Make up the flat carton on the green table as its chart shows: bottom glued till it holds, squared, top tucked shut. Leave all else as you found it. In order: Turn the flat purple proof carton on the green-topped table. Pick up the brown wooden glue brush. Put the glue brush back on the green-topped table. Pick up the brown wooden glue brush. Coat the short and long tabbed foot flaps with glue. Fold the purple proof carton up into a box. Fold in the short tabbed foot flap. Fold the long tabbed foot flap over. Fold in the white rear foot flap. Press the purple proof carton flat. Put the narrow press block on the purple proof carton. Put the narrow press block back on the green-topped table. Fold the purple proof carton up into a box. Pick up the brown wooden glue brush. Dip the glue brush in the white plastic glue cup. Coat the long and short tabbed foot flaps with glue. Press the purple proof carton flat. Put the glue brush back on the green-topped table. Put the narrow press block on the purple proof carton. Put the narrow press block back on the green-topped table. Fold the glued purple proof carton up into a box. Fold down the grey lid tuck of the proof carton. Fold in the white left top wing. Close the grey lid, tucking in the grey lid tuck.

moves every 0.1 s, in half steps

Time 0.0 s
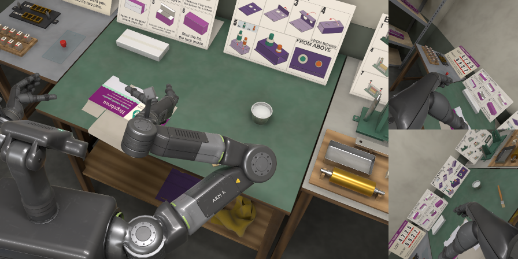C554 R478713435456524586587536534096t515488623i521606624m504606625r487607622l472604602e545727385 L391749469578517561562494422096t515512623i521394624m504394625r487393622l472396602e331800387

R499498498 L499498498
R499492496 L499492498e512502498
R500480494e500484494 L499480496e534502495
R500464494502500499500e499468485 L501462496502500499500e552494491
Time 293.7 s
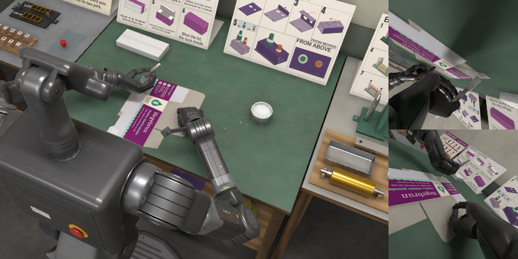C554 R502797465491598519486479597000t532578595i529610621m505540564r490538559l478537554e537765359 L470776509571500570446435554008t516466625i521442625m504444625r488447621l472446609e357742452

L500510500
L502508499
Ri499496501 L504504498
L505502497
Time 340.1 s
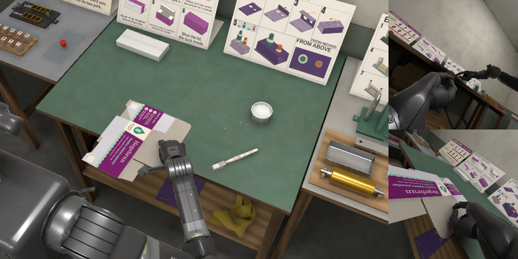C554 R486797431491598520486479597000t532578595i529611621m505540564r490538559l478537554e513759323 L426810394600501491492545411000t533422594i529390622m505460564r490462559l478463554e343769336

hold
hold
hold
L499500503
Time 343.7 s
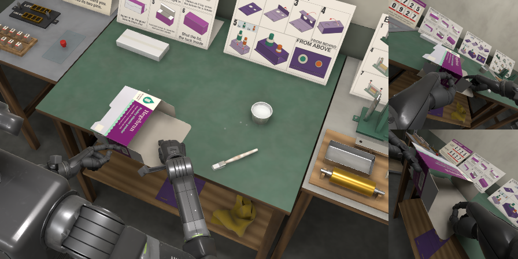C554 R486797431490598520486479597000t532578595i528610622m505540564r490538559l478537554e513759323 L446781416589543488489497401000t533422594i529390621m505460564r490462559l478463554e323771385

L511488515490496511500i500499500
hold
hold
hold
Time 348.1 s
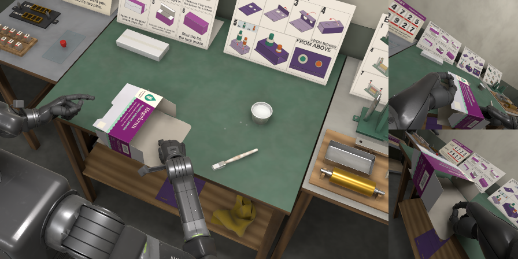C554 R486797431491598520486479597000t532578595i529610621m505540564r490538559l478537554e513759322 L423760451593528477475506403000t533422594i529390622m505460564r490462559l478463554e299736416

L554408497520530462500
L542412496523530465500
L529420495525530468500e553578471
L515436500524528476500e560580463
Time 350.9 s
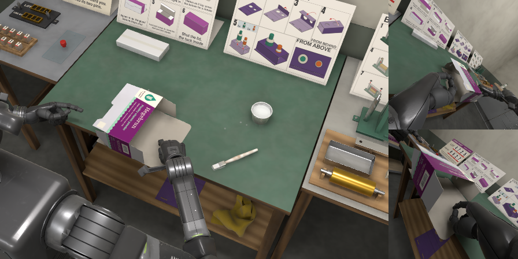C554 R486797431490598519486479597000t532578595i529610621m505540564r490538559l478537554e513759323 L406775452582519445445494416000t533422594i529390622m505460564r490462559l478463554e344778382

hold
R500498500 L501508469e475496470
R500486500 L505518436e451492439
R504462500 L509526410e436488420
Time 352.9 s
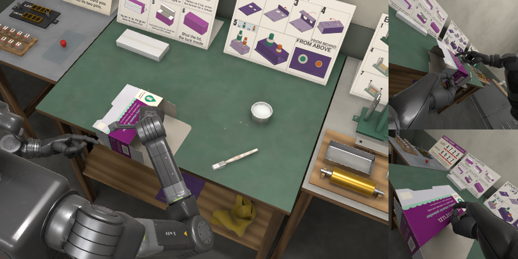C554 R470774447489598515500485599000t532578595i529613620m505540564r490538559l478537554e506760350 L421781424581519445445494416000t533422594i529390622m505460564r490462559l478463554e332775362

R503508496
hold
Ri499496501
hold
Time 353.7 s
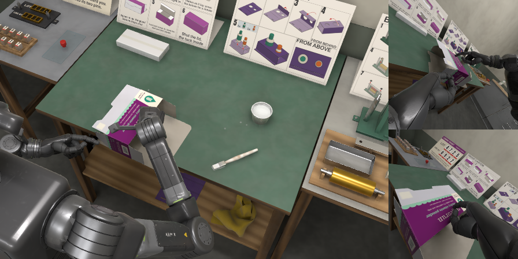C554 R470774446489598516500484599000t532578595i530612620m505540564r490538559l478537554e506761349 L422781423581519445445494416000t533422594i529390622m505460564r490462559l478463554e332775362

hold
Ri498494503
Ri498494503
Ri497494503
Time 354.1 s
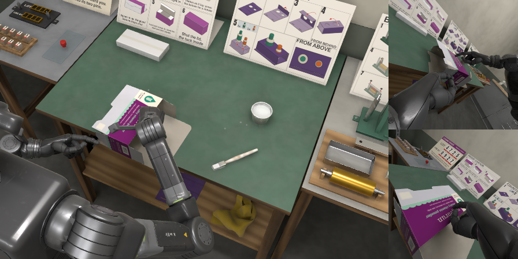C554 R470774446489598516500484599000t532578595i530611621m505540564r490538559l478537554e506761349 L421781423581519445445494416000t533422594i529390622m505460564r490462559l478463554e332775362

R504506500i497493502
R506506504
hold
hold
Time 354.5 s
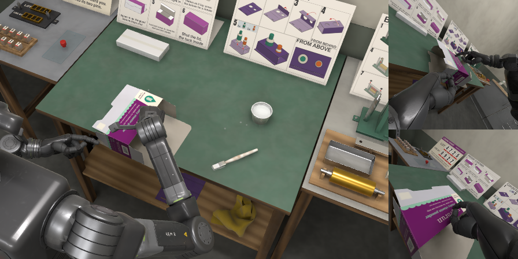C554 R470774447489598516500484599000t532578595i529610621m505540564r490538559l478537554e506760349 L421781424581519445445494416000t533422594i529390622m505460564r490462559l478463554e332775362

hold
L502500504
L508500516
L513500532
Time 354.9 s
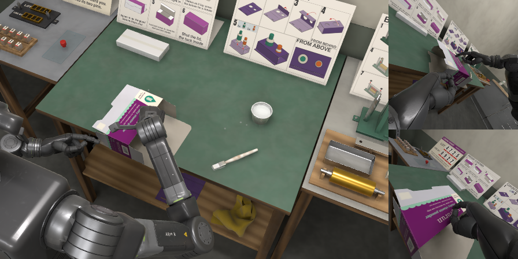C554 R470774447489598516500484599000t532578595i529610621m505540564r490538559l478537554e506760349 L422781425581519445445494416000t533422594i529390622m505460564r490462559l478463554e332775362

Ri497495503 L512500539500502500500
L508500536
L508500532500504500500
L511500528500506500500
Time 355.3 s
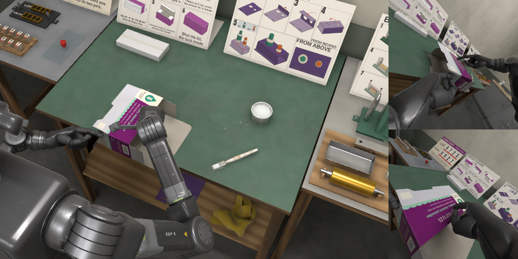C554 R470774447489598516500484599000t532578595i528611622m505540564r490538559l478537554e506760349 L424781431580519444444494418000t533422594i529390622m505460564r490462559l478463554e334776370

R504508500i498492502 L514500525500508500500
L517498523500508500500i500499499
L523498516501510502500i500500499
L525500510501512502500
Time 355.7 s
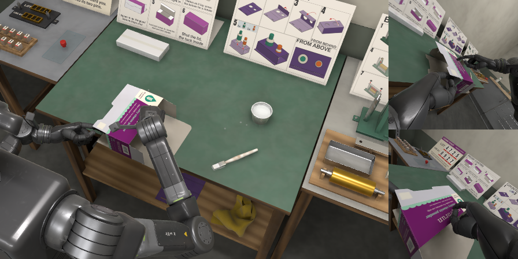C554 R470774447489598516500484599000t532578595i529610621m505540564r490538559l478537554e506760349 L427781435577519439439494421000t533422594i529390621m505460564r490462559l478463554e337777377

L524500504500516500500
L520500500500520500500
L516498497500522500500
L512498492500522500500
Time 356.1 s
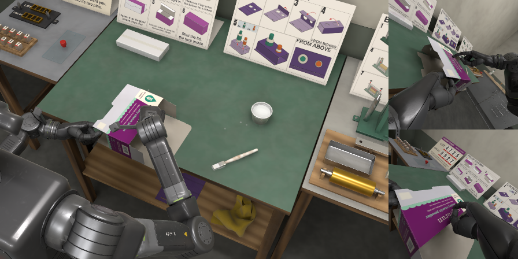C554 R470774447489598516500484599000t532578595i529610621m505540564r490538559l478537554e506760349 L430781434568519429429494430000t533422594i529390621m505460564r490462559l478463554e339777385

L507498486500520500500
L503500483501516502500
L500500487i500500501
L500500496500502500500
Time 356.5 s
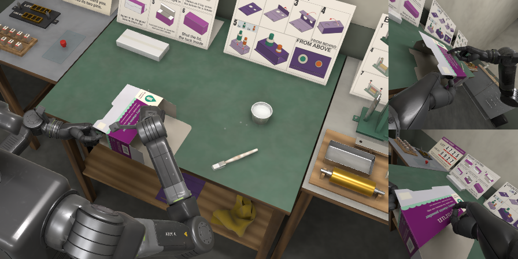C554 R470774447489598516500484599000t532578595i529610621m505540564r490538559l478537554e506760349 L430781432562520424423494436000t533422594i529389621m505460564r490462559l478463554e340776388

L498500510500488500500
L492498521500476500500
L478500528505470502500
L463502535514474502500
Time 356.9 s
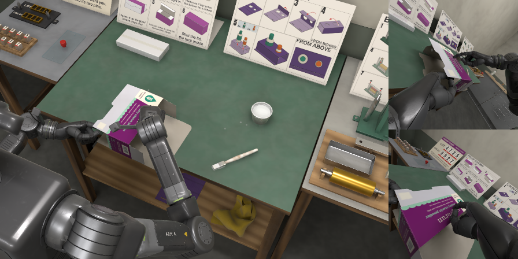C554 R470774447489598516500484599000t532578595i529610621m505540564r490538559l478537554e506760349 L428782436572522434433495426000t533422594i529390622m505460564r490462559l478463554e338777384

L453504551523482502500
L454506568530490503500
L485504586523496502500
L521502596512500503500
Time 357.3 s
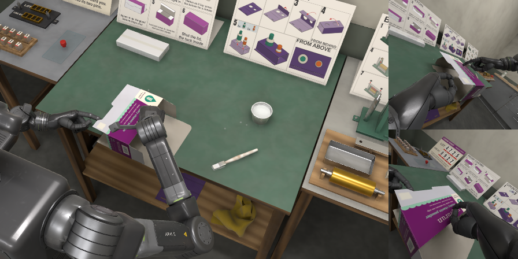C554 R470774447489598516500484599000t532578595i529610621m505540564r490538559l478537554e506760349 L422783450575532443438506422000t533422594i529390622m505460564r490462559l478463554e336776387

L547500600
L555500598
L556500600
L555500598
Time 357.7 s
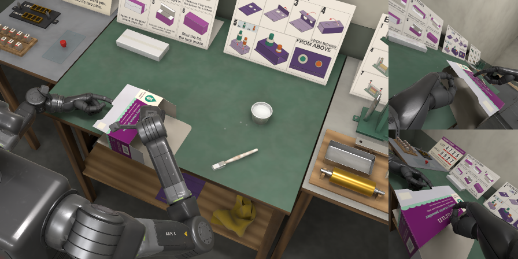C554 R470774447489598516500484599000t532578595i529610621m505540564r490538559l478537554e506760349 L432783469575533442437506422000t533422594i529390622m505460564r490462559l478463554e347773405

L554498596
L551500586503500501500
L547502567506502499500
L541506545508506498500
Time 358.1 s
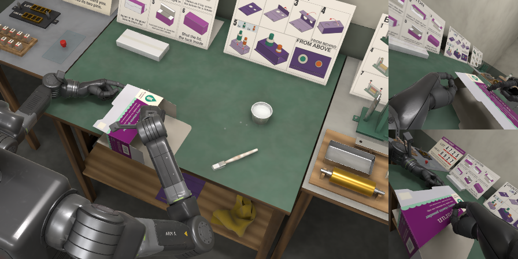C554 R470774448489598516500483599000t532578595i529610621m505540564r490538559l478537554e506760349 L441784484574533442436508423000t533422594i529390622m505460564r490462559l478463554e360764422

L537506527510506498500
L535506514508506498500
L535506499506502499500
L532502489
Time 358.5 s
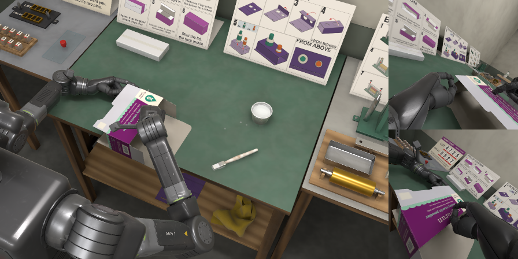C554 R470774448489598516500483599000t532578595i529610621m505540564r490538559l478537554e506760349 L448785486573535441434513426000t533422594i529390622m505460564r490462559l478463554e368758428

L519500489
L508498494
hold
hold
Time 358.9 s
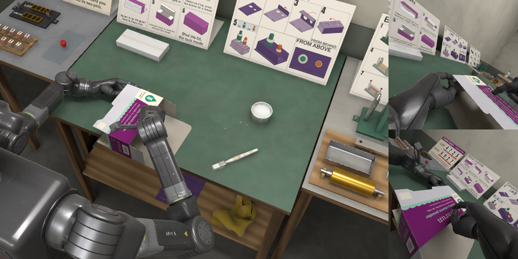C554 R470774448489598516500484599000t532578595i529610621m505540564r490538559l478537554e506760349 L450785485573535441434513426000t533422594i529390622m505460564r490462559l478463554e369759427

hold
hold
L500498496
hold
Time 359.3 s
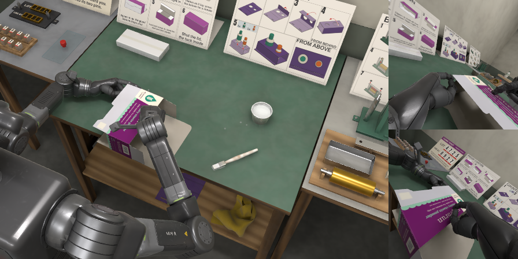C554 R470774448489598516500484599000t532578595i529610621m505540564r490538559l478537554e506760349 L450785485573535441434513426000t533422594i529390622m505460564r490462559l478463554e369759427

hold
hold
L497498488500498500500
L493498477500494500500
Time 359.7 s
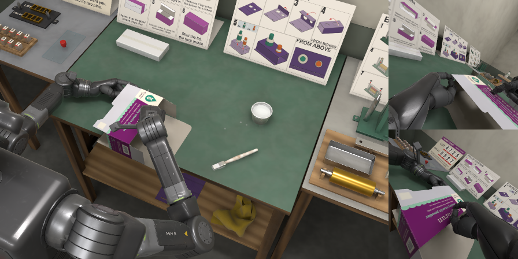C554 R470774448489598516500484599000t532578595i529610621m505540564r490538559l478537554e506760349 L449785484573535442435513425000t533422594i529390622m505460564r490462559l478463554e368760426

L494500463500486500500
L497498460500476500500e460554428
L503498459500474500500i500499499e454546431
Ri498493502 L508496461500478500500e455532446
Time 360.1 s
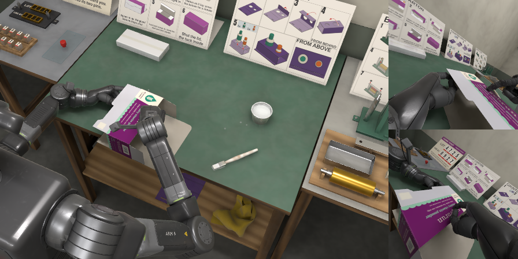C554 R470774447489598516500484599000t532578595i529610621m505540564r490538559l478537554e506760349 L449785477580536453446512417000t533422594i529389621m505460564r490462559l478463554e361769414

L517498466501484497500e464518466
L522498472499488498500i500501500e480512476
L528500480500492500500e490506489
L530498488500492500500i501502501e496500500
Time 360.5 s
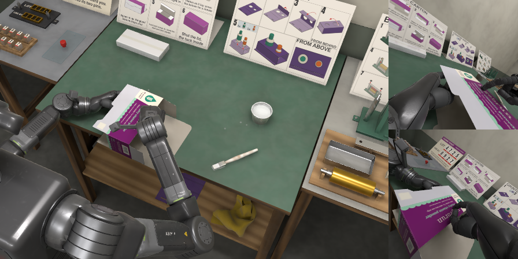C554 R470774447489598516500484599000t532578595i529610621m505540564r490538559l478537554e506760349 L454785472584536459452513413000t533422594i528390621m505460564r490462559l478463554e356772409

L530498499500494500500e498496510
L527498505500494500500e504494514
L520500504e507496510
L505500502i499499500
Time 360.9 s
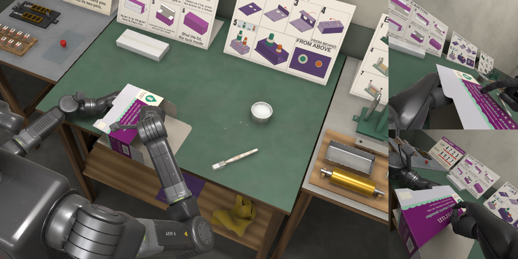C554 R470774447489598516500484599000t532578595i529610621m505540564r490538559l478537554e506760349 L458785473585536462455513412000t533422594i529392622m505460564r490462559l478463554e357771411

Ri498493503 L480498500500504500500
L458496500499508503500
L440490504496506511500
L435482506492500521500
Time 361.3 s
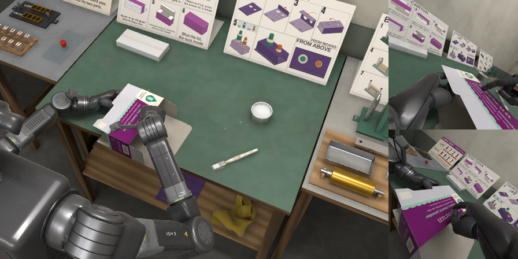C554 R470774447489598516500483599000t532578595i529610622m505540564r490538559l478537554e506760349 L450785473582539459452509413000t533422594i528390622m505460564r490462559l478463554e352770411

L435474508490494531500
L440470504488490536500
L440464499489486538500
L440458490488486536500
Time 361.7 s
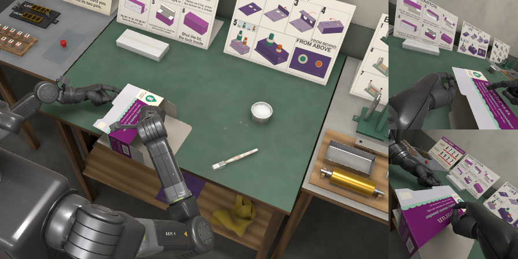C554 R470774447489598516500483599000t532578595i529610622m505540564r490538559l478537554e506760349 L438779474574554461458493410000t533422594i528390622m505460564r490462559l478463554e338765416

L444442471491492524500
L453432451494496511500
L471448456
hold
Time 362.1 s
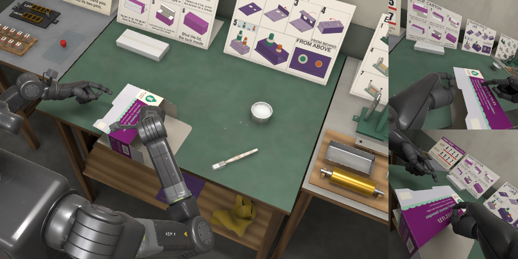C554 R470774447489598516500483599000t532578595i528609622m505540564r490538559l478537554e506760349 L430769467571559462462487408000t533422594i528390622m505460564r490462559l478463554e327761416

Ri499494502 L500496496
hold
hold
hold
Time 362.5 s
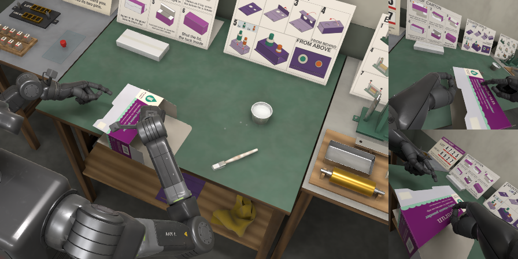C554 R470774447489598517500483599000t532578595i529609622m505540564r490538559l478537554e506760349 L430770467571559461462486409000t533422594i528390622m505460564r490462559l478463554e327761416

Ri498495501
L503498501
hold
hold
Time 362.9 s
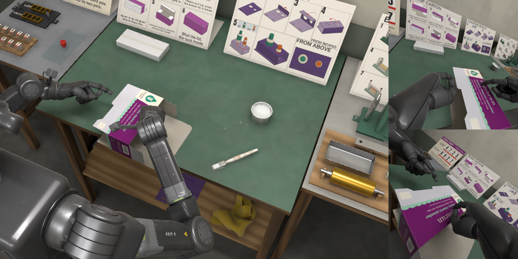C554 R470774447489598516500484599000t532578595i529610621m505540564r490538559l478537554e506760349 L430769467571559461462486409000t533422594i528390622m505460564r490462559l478463554e327761416

Ri498494502
hold
hold
L513496481
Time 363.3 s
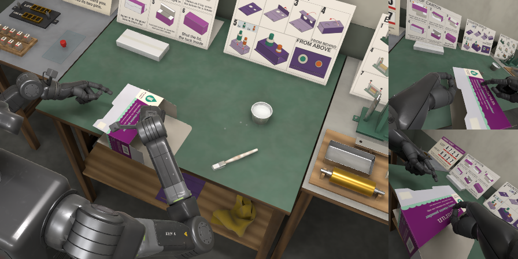C554 R470774447489598516500484599000t532578595i529610621m505540564r490538559l478537554e506760349 L430769467571559461462486409000t533422594i528390622m505460564r490462559l478463554e327761416

L529494462500502500500
L540494448
Ri499493503 L538496449
L531506461
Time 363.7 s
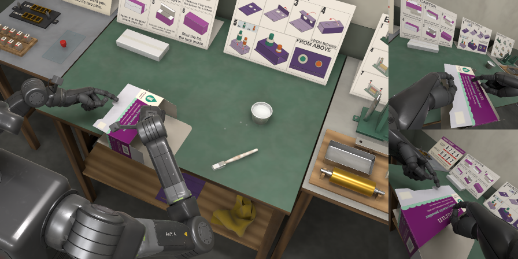C554 R470774447489598516500484599000t532578595i529610621m505540564r490538559l478537554e506760349 L437769458571559461461486409000t533422594i528390622m505460564r490462559l478463554e330763414

Ri499494503 L520518477501500497500
L511528490500500491500
L505534496500500485500
L505536497498500481500
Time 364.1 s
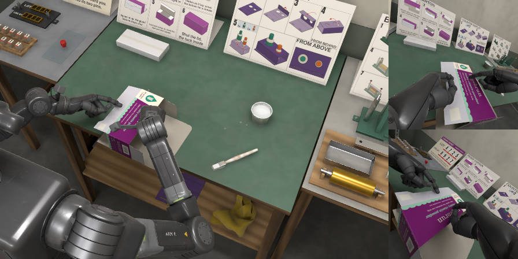C554 R470774447489598516500483599000t532578595i529610622m505540564r490538559l478537554e506760349 L439774456575554461460489409000t533422594i529390622m505460564r490462559l478463554e330766410

Ri498494502 L511536495499502478500
L516532492498502477500i500500499
L519528489500502476500
Ri499495501 L523526487507504472500
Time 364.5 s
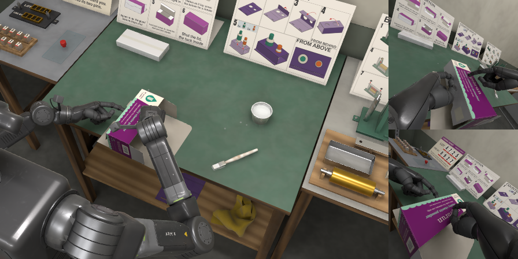C554 R470774447489598516500483599000t532578595i529610622m505540564r490538559l478537554e506760349 L442779454581542459457495410000t533422594i529390621m505460564r490462559l478463554e330768405

L525524488516506468500i500501500
L524520491522506467500
L524514495524504467500i501502501
Ri498494502 L524506495524504467500i501500501
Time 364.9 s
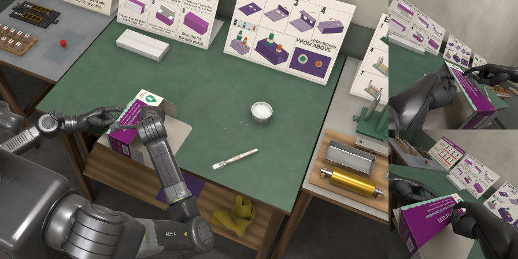C554 R470774447489598516500484599000t532578595i529610621m505540564r490538559l478537554e506760349 L447783453587529461455517412000t533422594i529391621m505460564r490462559l478463554e335772400

L522500496521502470500i500501501
L516496497515502480500i500499500
hold
hold
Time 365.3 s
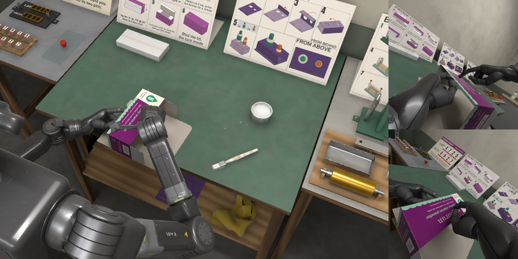C554 R471774447489598517500483599000t532578595i528610621m505540564r490538559l478537554e506760349 L449782452590521462457529414000t533422594i527390621m505460564r490462559l478463554e345776393

Ri500494502 L498498501501500502500i502500500
L492498502493500512500
L484496503485498525500
L477492507478496533500i502500500
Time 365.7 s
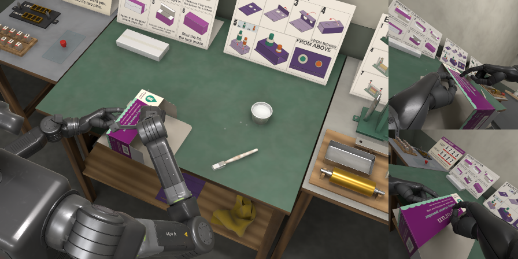C554 R470774447489598516500483599000t532578595i529609621m505540564r490538559l478537554e506760349 L447782452588528461455519413000t533422594i529391622m505460564r490462559l478463554e339774397

L472490506476494533500
L469486505475490532500i500499500
L465484501475484527500i499500500
L458486495474476521500
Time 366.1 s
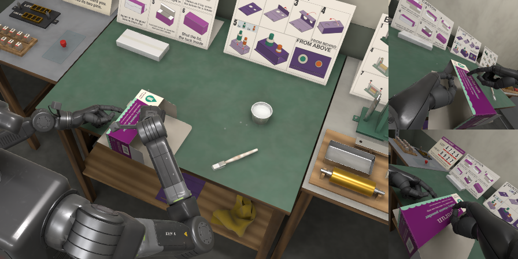C554 R470774447489598516500484599000t532578595i529609621m505540564r490538559l478537554e506760349 L441780453584538462461496408000t533422594i529390622m505460564r490462559l478463554e326766407

L451490490475468514500
L445498482480464505500
Ri498495503 L443504473490464498500
L451520466504470489500
